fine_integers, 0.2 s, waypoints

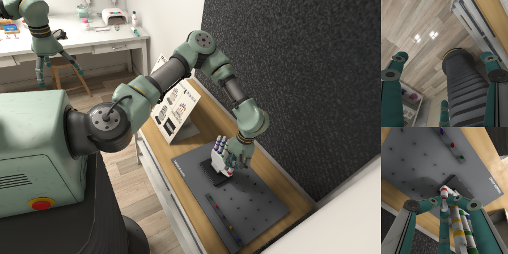R 50 -627 165, 0 0 -100, 85 53 0, 10, tips 0 -13 145, 11 6 145, -12 6 145. L 482 -13 337, 0 0 -100, 0 -100 0, 142, tips 0 82 147, 71 -41 147, -71 -41 147. Base. Camera -326 -276 820, 65 -26 -71, -27 -96 11
5007,-62734,16490,-15294,-27411,55,985,0,-1315,14497,1052,613,14530,-1195,618,14525,48191,-1345,33655,-31399,-14,29,14210,0,8201,14657,7109,-4105,14653,-7109,-4104,14653,0,0,0

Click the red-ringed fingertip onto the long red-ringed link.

5084,-62740,15937,-15287,-27399,49,1414,0,757,13290,-1738,-802,12417,1549,-1029,12405,48200,-1355,33651,-31391,-9,32,14210,0,8202,14656,7110,-4105,14653,-7109,-4104,14653,0,1,1
